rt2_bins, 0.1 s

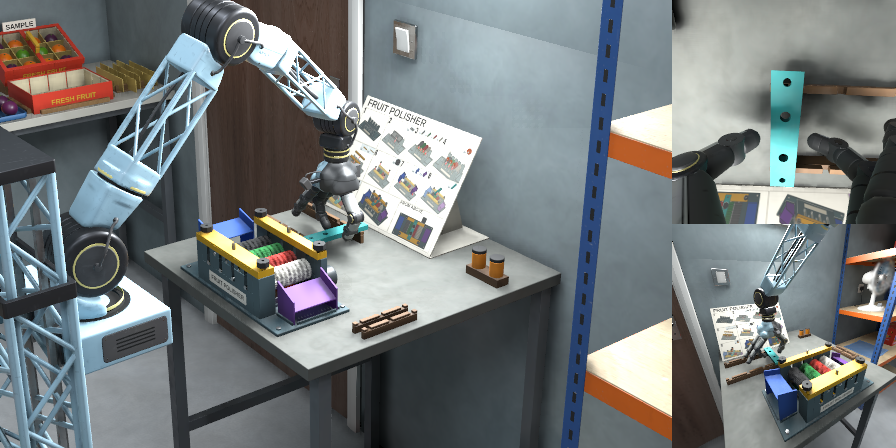R 733 71 45, -1 -1 -100, 5 100 -1, 60, tips 0 -43 167, 30 124 157, 0 41 169, -30 124 157. Base. Camera -761 -1801 1104, 57 72 -40, 78 -62 0

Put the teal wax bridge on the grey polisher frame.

0 128 128 128 128 128 128 95 128 115 132 128 120 134 128 139 131 128 120 133 128 128 128
